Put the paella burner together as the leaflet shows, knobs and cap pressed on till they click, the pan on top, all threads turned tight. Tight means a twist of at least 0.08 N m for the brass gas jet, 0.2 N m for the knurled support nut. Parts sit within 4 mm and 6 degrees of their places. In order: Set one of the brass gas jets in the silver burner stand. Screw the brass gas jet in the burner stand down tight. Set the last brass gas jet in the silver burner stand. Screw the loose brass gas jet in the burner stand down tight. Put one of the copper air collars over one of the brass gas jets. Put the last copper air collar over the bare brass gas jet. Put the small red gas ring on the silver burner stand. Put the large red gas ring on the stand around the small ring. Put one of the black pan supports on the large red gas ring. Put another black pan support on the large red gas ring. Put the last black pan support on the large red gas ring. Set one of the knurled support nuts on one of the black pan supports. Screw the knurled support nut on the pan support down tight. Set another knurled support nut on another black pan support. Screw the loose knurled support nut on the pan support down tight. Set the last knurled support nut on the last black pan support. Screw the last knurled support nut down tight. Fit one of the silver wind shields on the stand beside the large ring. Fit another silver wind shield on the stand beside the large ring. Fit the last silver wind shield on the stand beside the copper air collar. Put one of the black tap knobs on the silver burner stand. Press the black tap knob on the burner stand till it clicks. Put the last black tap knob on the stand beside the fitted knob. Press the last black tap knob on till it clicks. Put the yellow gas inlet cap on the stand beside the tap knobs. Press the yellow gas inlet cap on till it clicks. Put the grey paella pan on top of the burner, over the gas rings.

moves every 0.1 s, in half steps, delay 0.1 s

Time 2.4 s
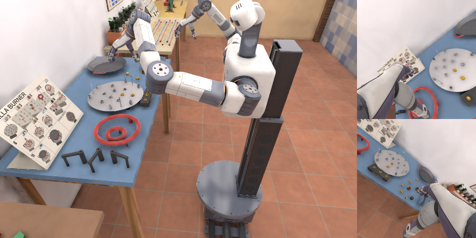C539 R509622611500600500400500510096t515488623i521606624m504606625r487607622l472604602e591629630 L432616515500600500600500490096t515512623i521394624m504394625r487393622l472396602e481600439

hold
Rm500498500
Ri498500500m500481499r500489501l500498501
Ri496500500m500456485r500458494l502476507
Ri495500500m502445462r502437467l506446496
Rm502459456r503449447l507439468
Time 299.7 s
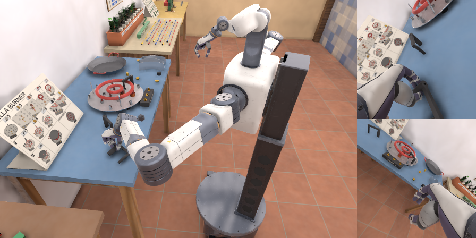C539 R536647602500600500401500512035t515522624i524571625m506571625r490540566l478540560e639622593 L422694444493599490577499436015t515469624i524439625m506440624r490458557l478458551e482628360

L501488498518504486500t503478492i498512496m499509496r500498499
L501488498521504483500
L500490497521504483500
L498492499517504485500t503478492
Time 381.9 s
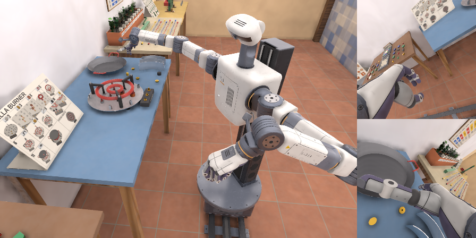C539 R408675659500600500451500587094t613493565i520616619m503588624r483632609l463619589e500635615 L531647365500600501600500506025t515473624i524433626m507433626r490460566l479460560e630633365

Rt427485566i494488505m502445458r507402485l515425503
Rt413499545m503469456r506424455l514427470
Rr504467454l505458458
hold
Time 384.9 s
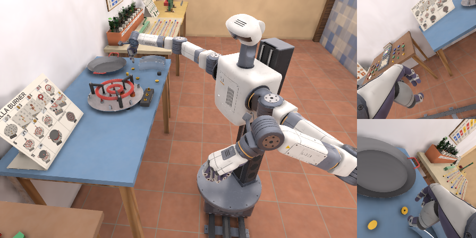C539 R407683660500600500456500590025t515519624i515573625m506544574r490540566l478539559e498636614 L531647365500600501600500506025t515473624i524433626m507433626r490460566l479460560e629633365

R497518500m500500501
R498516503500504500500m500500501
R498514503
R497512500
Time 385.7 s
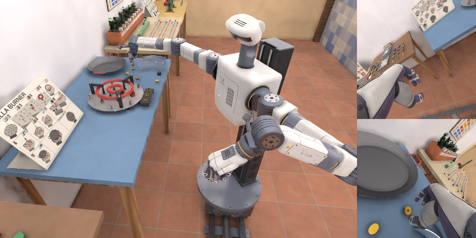C539 R406687661500600500459500591025t515519625i515574626m506543575r490541566l478539560e496638612 L531647365500600501600500506025t515473624i524433626m507433626r490460566l479460560e630633365

hold
R502516501
R502532501
R502544501
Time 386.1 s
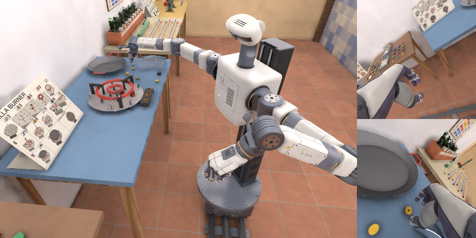C539 R407690661500600500459500591025t515519625i515574626m506543575r490541566l478539560e496638612 L531647364500600501600500506025t515473624i524433626m507433626r490460566l479460560e630633365

R500544500e498502499
R501536498
R500524500
R500514500
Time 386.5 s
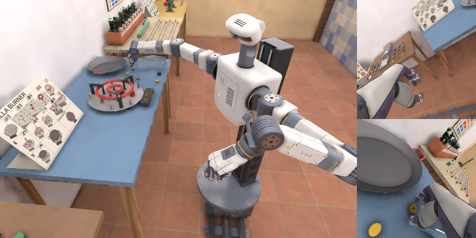C539 R407698661500600500459500591025t515519625i515574626m506543575r490541566l478539560e496639612 L531647365500600501600500506025t515473624i524433626m507433626r490460566l479460560e630633365

hold
hold
Rt500506500i500495500
hold
Rt500506500i500494500
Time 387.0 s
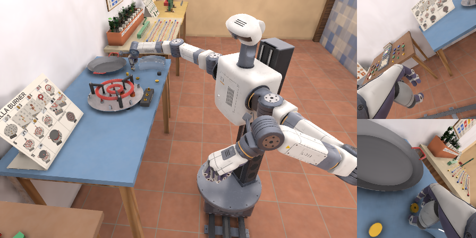C539 R407698661500600500459500591021t515522625i515572626m506543575r490541566l478539560e496639612 L531647365500600501600500506025t515473624i524433626m507433626r490460566l479460560e630633365

Rt500505500i500494500
Rt500504500i500494500
Rt500505500i500494500
Rt499505500i500494500
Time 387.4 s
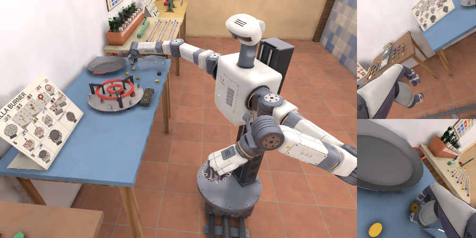C539 R407698661500600500459500591012t515527625i516565626m506543575r490541566l478539560e496639612 L531647364500600501600500506025t515473624i524433626m507433626r490460566l479460560e630633365

Rt500503499i500495499m500500499
Rt500508497i501490496m500500497r500500498l501501498
Rt501514496i502486495r500500497
Rt502516495m500500497l501501497
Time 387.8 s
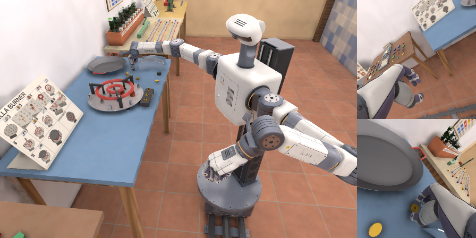C539 R407698661500600500459500591010t515528624i515562625m506544572r490541564l479539558e496639612 L531647365500600501600500506025t515473624i524433626m507433626r490460566l479460560e630633365

Ri502487496m500500497r500500497
Rm500500497r500500497l500500498
Rm500500497l500500498
Rm500500497r500500497l500500498
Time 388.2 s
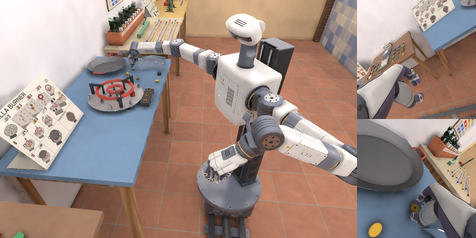C539 R407698661500600500459500591009t515529624i515563625m506544569r491541561l479540555e496639612 L531647365500600501600500506025t515473624i524433626m507433626r490460566l479460560e630633365

hold
R501484498502498501500t501514496m500500497r499500497l500501498
R501458496
R503432480500494500500m500500497r500501498l500501498
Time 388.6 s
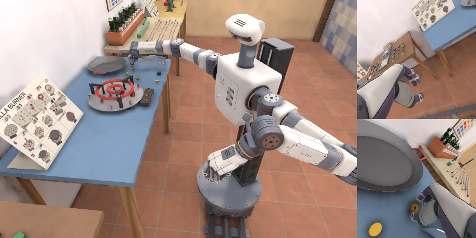C539 R407693660499600501458499591009t515529624i515563625m507544565r490541558l478541553e497638613 L531647365500600501600500506025t515473624i524433626m507433626r490460566l479460560e630633365

R502416454498484499500
R503418430500476500500
R505432411500470500500t502514496m500501499r500501499l500501499
R508450398500466500500
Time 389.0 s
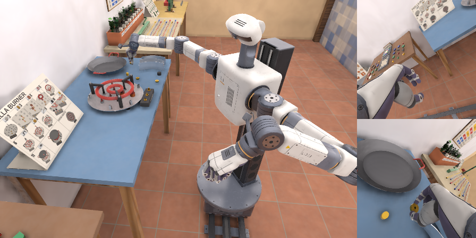C539 R407679648499600501445499584009t515529624i515563625m507544564r490542557l478541552e504636618 L531647364500600501600500506025t515473624i524433626m507433626r490460566l479460560e630633365

R507466392498464499500
R505476388498462499500r499501499
R506480386498462499500
R507482385498462499500
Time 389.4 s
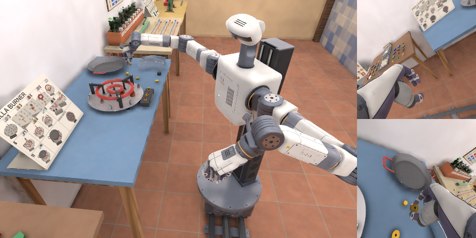C539 R408673625499600501425499567010t515529624i515563625m507545563r490543556l478542551e509635620 L531647365500600501600500506025t515473624i524433626m507433626r490460566l479460560e630633365

R508480388498462499500
R505480388500462500500
R506480386500462500500
R506480386498462499500
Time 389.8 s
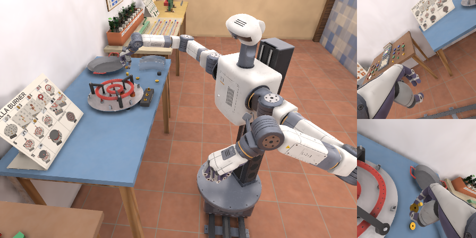C539 R409669602499600501410499544010t515529624i515563625m507545563r490543556l478542551e509635620 L531647365500600501600500506025t515473624i524433626m507433626r490460566l479460560e630633365

R506480386498462499500
R506480386498462499500
R506480386498462499500
R506478386500462500500e470488480 Le499500502
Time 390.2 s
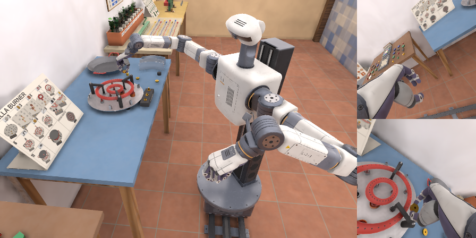C539 R410665579500600500402500519010t515529624i515563625m507545563r490543556l478542551e504635617 L531647365500600501600500506025t515473624i524433626m507433626r490460566l479460560e630633365

R507478385500460500500
R506478389500462500500
R506480389498462499500
R506482386497462500500
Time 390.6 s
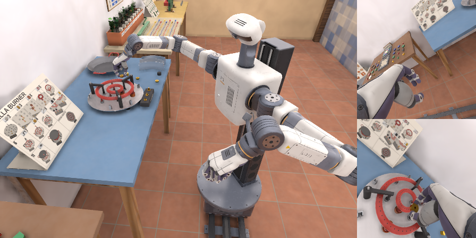C539 R411660556500600501400500491010t515529624i515563625m507545563r490543556l478542551e496632612 L531647365500600501600500506025t515473624i524433626m507433626r490460566l479460560e630633365

R506484386497462500500
R506498389500464500500e459488458
R506518394500464500500
R504538415500472500500
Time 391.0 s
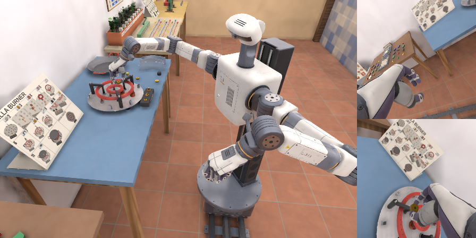C539 R412660533499600500406500466010t515529624i515563625m507545563r490543556l478542551e487631603 L531647364500600501600500506025t515473624i524433626m507433626r490460566l479460560e629633365

R504556448498482499500
R502550481
R501528496499498502500
hold
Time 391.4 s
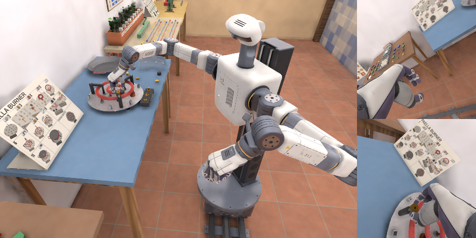C539 R412669526499600500409499458010t515529624i515563625m507545563r490543556l478542551e485633601 L531646365500600501600500506025t515473624i524433626m507433626r490460566l479460560e629633365

hold
hold
hold
R499504502
R499508502500500497500
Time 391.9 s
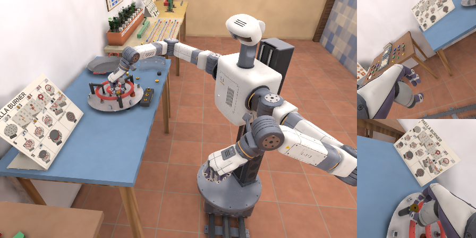C539 R412669526499600500409499458010t515529624i515563625m507545563r490543556l478542551e485633601 L531647365500600501600500506025t515473624i524433626m507433626r490460566l479460560e629633365

R498510499
R498508499
R500508500
R502508501
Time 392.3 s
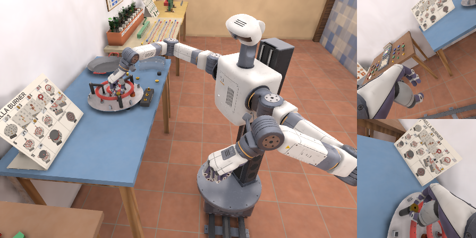C539 R412671526500600500409500458010t515529624i515563625m507545563r490543556l478542551e485634601 L531647364500600501600500506025t515473624i524433626m507433626r490460566l479460560e629633365

R502508501
R500508500
R500510500
R500510500
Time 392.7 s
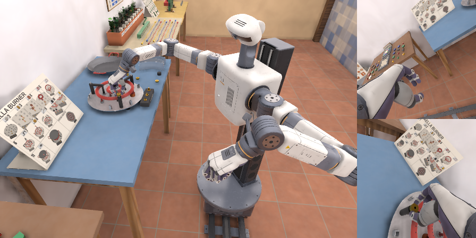C539 R412672526500600500409500458010t515529624i515563625m507545563r490543556l478542551e485634601 L531647365500600501600500506025t515473624i524433626m507433626r490460566l479460560e629633365

R500506500
Rt500514496i502486495
hold
hold
Rt501504499i501496499m500500501r500500501l500500501
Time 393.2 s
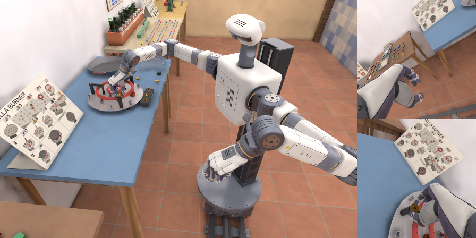C539 R412673526500600500409500458010t515529624i515563625m507545563r490543556l478542551e485634601 L531647364500600501600500506025t515473624i524433626m507433626r490460566l479460560e629633365

Rt500496500i500504500m500500502r500499502
Rt499495500i502504500m500500503l500499502
Rt493497500i506502500m500500503r500499502l501499502
Rt488502500i511498500r500500502l501499502
Rt486506500i513494500m500500502r500500502
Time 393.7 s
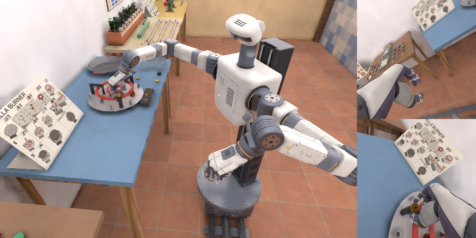C539 R412674526501600500409500458014t506526624i524565625m507545567r490542559l478541554e485635601 L531647365500600501600500506025t515473624i524433626m507433626r490460566l479460560e629633365

Rt490508500i509493500l500500501
Rt498509500i502492500m500500502r500500501l500500501
Rt505510499i496491498r500500501
Rt508510499i494490497
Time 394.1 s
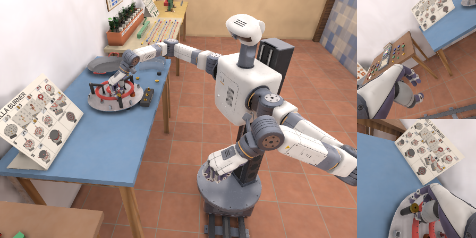C539 R412674526500600500409500458002t501534624i529557625m507545569r490542561l478541555e485634601 L531647365500600501600500506025t515473624i524433626m507433626r490460566l479460560e629633365

Rt509506500i495493498r500500501l501500501
hold
Rt509506499i495494497
Rt510506498i495494497m500500501
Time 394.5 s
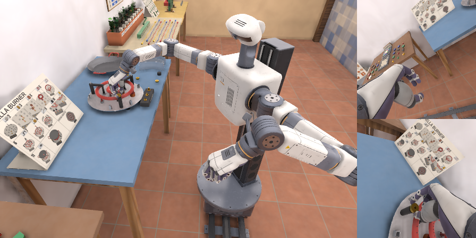C539 R412673526500600500409500458003t503533625i526558626m507545569r490542561l479541556e485634601 L531647365500600501600500506025t515473624i524433626m507433626r490460566l479460560e629633365

Rt511506498i494494497
Rt511507498i494493497
Rt511508498i494492497
Rt510510497
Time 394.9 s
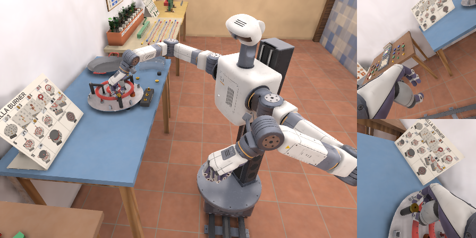C539 R412674526500600500409500458010t510529625i518562626m507545570r490542561l479541556e485634601 L531647364500600501600500506025t515473624i524433626m507433626r490460566l479460560e629633365

Rt509511497i497490497
Rt504500499i498501499r500500501
Rt503497500i499504500
Rt500496500i500504500
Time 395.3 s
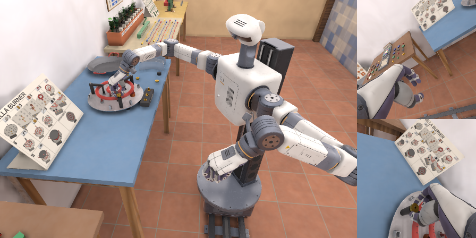C539 R412674526500600500409500458013t515527624i515565625m507545570r490542562l479541556e485634601 L531647365500600501600500506025t515473624i524433626m507433626r490460566l479460560e629633365

Rt496498500i504502500
Rt490501500i510499500
Rt486505500i513495500
Rt488507500i512493500
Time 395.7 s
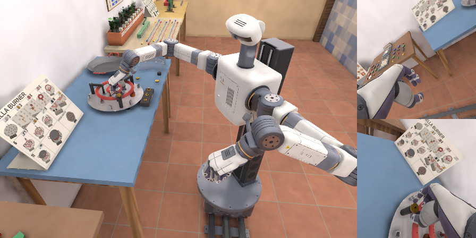C539 R412673526500600500409500458012t503527625i527564626m507545570r490542562l479541556e485634601 L531647365500600501600500506025t515473624i524433626m507433626r490460566l479460560e629633365

Rt495508499i505493499
Rt503509499i498491498
Rt508510499i494490498
Rt509507500
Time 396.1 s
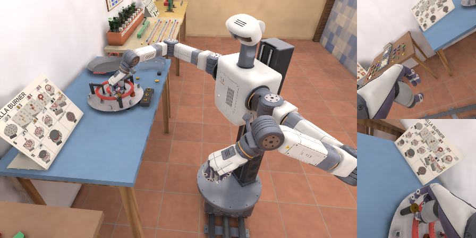C539 R412673526500600500409500458002t502534624i528557625m507545570r490542562l479541556e485634601 L531647365500600501600500506025t515473624i524433626m507433626r490460566l479460560e629633365

Ri495493498
Rt509506499
Rt510506499i495494497
Rt511506498i494494497
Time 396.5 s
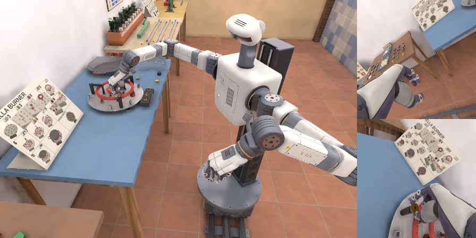C539 R412673526500600500409500458005t504532624i526559626m507545570r490542562l479541556e485634601 L531647364500600501600500506025t515473624i524433626m507433626r490460566l479460560e629633365

Rt511507498i493494497
Rt511508498i494493497
Rt511509497i495491497
hold
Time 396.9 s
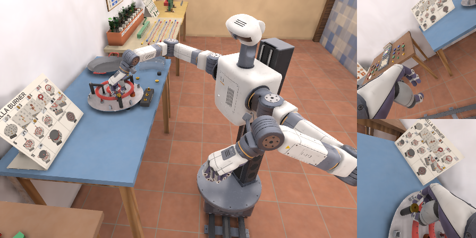C539 R412673526500600500409500458010t512528625i517563626m507545570r490542562l479541556e485634601 L531647364500600501600500506025t515473624i524433626m507433626r490460566l479460560e629633365

Rt505500499i497500499
Rt502498500i498502500
Rt501496500i499504500
Rt498497500i502503500
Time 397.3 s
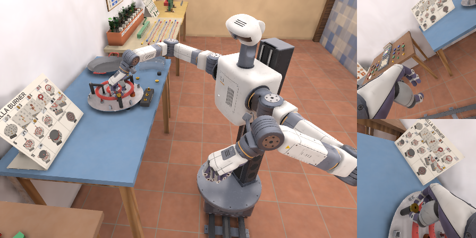C539 R412674526500600500409500458015t515525624i515566626m507545570r490542562l479541556e485634601 L531647365500600501600500506025t515473624i524433626m507433626r490460566l479460560e629633365

Rt493499500i508501500
Rt487504500i512497500
Rt486507500i513494500
Rt492508499i508493499
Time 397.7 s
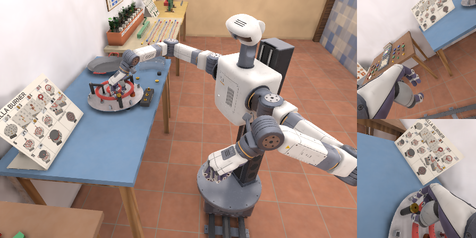C539 R412673526500600500409500458010t501529624i529563626m507545570r490542562l479541556e485634601 L531647365500600501600500506025t515473624i524433626m507433626r490460566l479460560e629633365

Rt500509500i501492499
Rt506510499i495490498
Rt508510499i494490497
Rt509506500i495493498
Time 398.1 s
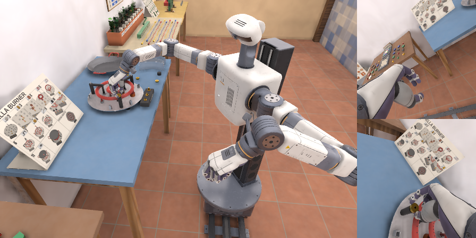C539 R412673526500600500409500458002t502534624i528557625m507545570r490542562l479541556e485634601 L531647365500600501600500506025t515473624i524433626m507433626r490460566l479460560e629633365

Rt509506499
Rt509506499i495494498
Rt510506498i494494497
Rt511506498i494494497
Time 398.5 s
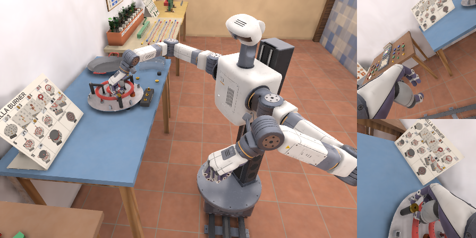C539 R412673526500600500409500458006t505531624i524560626m507545570r490542562l479541556e485634601 L531647364500600501600500506025t515473624i524433626m507433626r490460566l479460560e629633365

Rt511507498i494493497
Rt511509498i495492497
Rt510510497i496491497
Rt509511497
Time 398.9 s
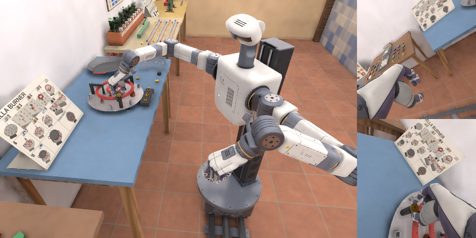C539 R412673526500600500409500458010t513528625i517563626m507545570r490542562l479541556e485634601 L531647364500600501600500506025t515473624i524433626m507433626r490460566l479460560e629633365

Rt504499499i498501499
Rt502496500i499504500
R500500500t500496500i500504500
Rt495498500i505502500
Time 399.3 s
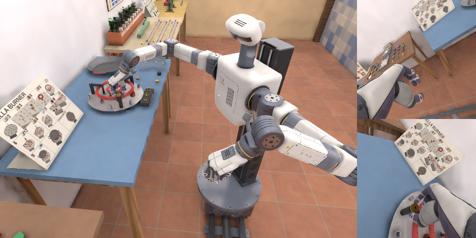C539 R412674526500600500409500458016t515525624i516567626m507545570r490542562l479541556e485634601 L531647365500600501600500506025t515473624i524433626m507433626r490460566l479460560e629633365

Rt488502500i510498500
Rt485506500i513495500
Rt489508500i510493500
Rt497508499i504493499
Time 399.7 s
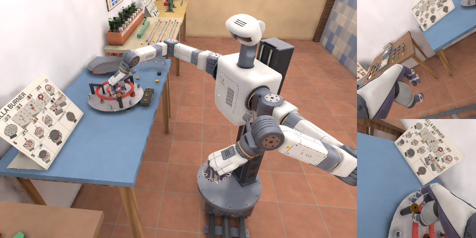C539 R412674526500600500409500458009t501529625i529562626m507545570r490542562l479541556e485634601 L531647365500600501600500506025t515473624i524433626m507433626r490460566l479460560e629633365

Rt504510499i497491498
Rt508510499i494489497
Rt509507500i495492498
Ri496493498
